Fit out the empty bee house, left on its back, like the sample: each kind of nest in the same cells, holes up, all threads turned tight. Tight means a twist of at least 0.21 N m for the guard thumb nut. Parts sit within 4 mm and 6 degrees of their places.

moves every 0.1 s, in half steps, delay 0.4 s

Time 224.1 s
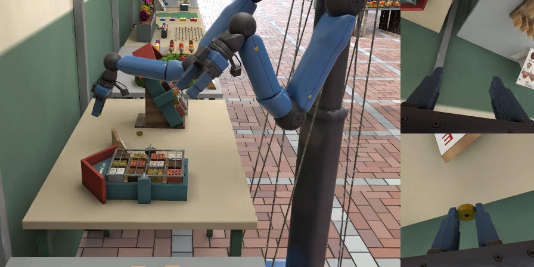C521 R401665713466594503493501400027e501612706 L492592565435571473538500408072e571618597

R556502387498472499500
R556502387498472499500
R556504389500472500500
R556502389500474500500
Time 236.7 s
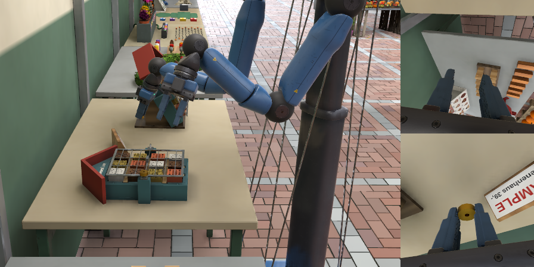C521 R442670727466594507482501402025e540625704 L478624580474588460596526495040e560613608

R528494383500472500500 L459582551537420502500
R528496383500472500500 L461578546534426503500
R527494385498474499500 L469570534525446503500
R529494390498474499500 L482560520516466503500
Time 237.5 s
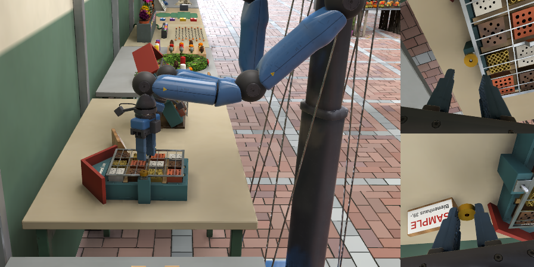C521 R453668680466594494520501402025e550626703 L462659600501600496543503590040e541598607

R503500484
hold
hold
hold
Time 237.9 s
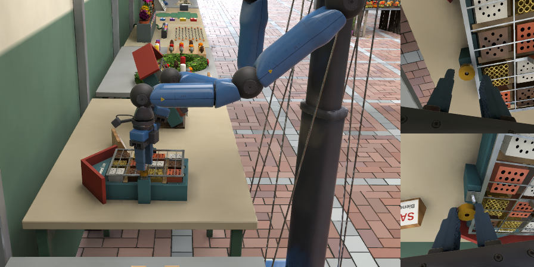C521 R458667661468594488535500406025e548626702 L460666601500600500535500594040e539597607

hold
hold
L499498502
hold
L499500502
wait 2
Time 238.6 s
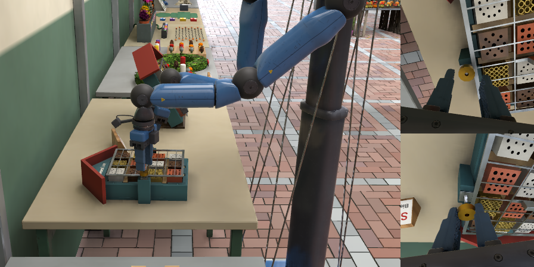C521 R458667660468594488536500407025e548626702 L460666601500600500535500594040e540597607

R503506499
R503512499
R500512500
R500510500
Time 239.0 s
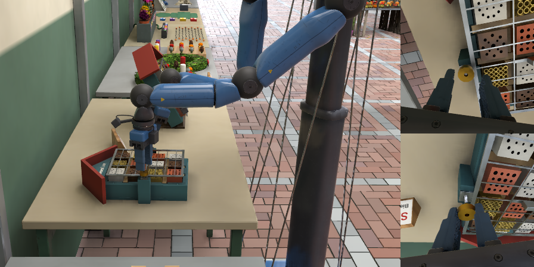C521 R458667660468594488536500407025e548626702 L460666602500600500535500594040e539597607

R500506500
hold
hold
R500504500
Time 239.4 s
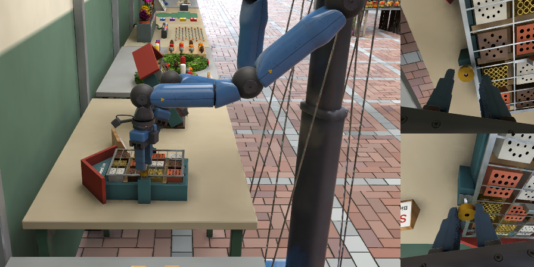C521 R458669660468594488536500407025e548626702 L460666602500600500535500594040e539597607

R500508500
R500510500
R500508500
R500506500
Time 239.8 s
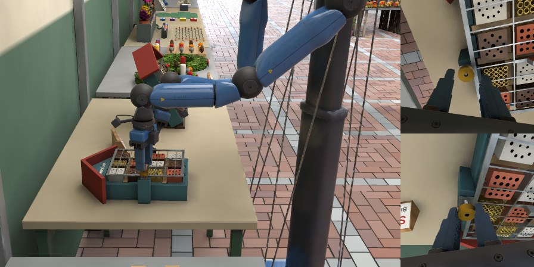C521 R458670660468594488536500407025e548626702 L460666602500600500535500594040e539597607

R500502500
hold
hold
R500502500500500500512
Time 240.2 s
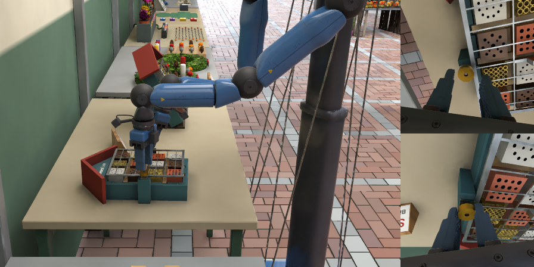C521 R459672660468594488536500407025e548626702 L460666602500600500535500594040e539597607

hold
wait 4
R500492500
R500482500
R500470500502492501503
